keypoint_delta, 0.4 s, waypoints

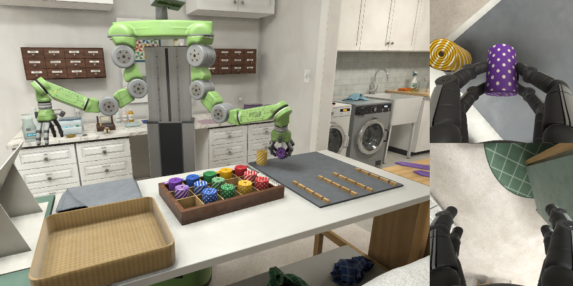R -820 355 1379, 0 100 0, 3 0 -100, 126, tips 18 -74 147, 18 74 147, -18 74 147, -18 -74 147. L 327 439 1370, 14 90 42, 95 0 -32, 37, tips 19 27 146, 18 -26 146, -18 -26 146, -18 27 146. Base. Camera 535, 0 27 96, 100 1 0

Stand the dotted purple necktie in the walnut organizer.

R500500500t500500500i500500500m500500500r500500500 L512489524467522436499522435t500488497i500518494m500519495r500483495 B500500500
